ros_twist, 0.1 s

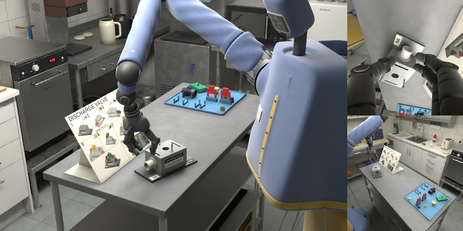R 535 -315 124, -23 -15 -96, 82 -57 -11, 45, tips 0 -34 177, 15 33 178, -15 33 179. Base. Camera 615 1387 1025, -10 -91 -40, -99 12 -2

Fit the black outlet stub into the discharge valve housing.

twist: {linear: {x: 0.002, y: 0.000, z: 0.047}, angular: {x: 0.00, y: 0.00, z: 0.00}}
gripper: {position: 0.044}
thumb: {thumb_x: 0.000, thumb_y: 0.000, thumb_z: 0.000}
index: {index_x: 0.000, index_y: 0.000, index_z: 0.000}
middle: {middle_x: 0.000, middle_y: 0.000, middle_z: 0.000}
cmd_vel: {linear: {x: 0.000, y: 0.000}, angular: {z: 0.00}}
